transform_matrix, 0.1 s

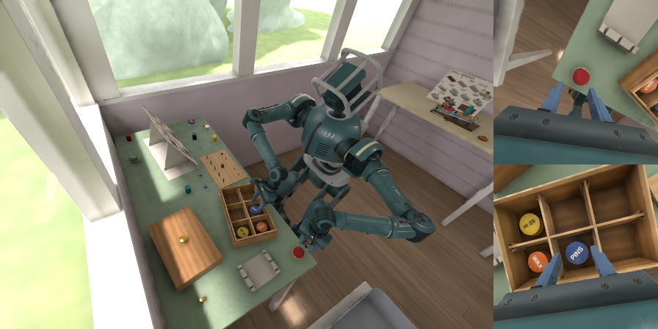R 470 63 77, 37 -9 -93, -23 -97 0, 56. L 411 347 118, 1 -1 -100, 30 -95 1, 46. Base. Camera 880 540 949, -41 -59 -70, -86 51 8
right matrix: 0.900 -0.233 0.369 0.470 -0.216 -0.973 -0.087 0.063 0.379 -0.001 -0.925 0.077; gripper: 0.056
left matrix: 0.953 0.304 0.006 0.411 0.304 -0.953 -0.005 0.347 0.004 0.007 -1.000 0.118; gripper: 0.046
base: 0.000 0.000 0.000

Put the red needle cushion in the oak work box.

right matrix: 0.903 -0.229 0.364 0.468 -0.212 -0.973 -0.086 0.049 0.374 0.001 -0.927 0.097
left matrix: 0.952 0.305 0.009 0.411 0.305 -0.952 -0.007 0.335 0.007 0.009 -1.000 0.091; gripper: 0.065
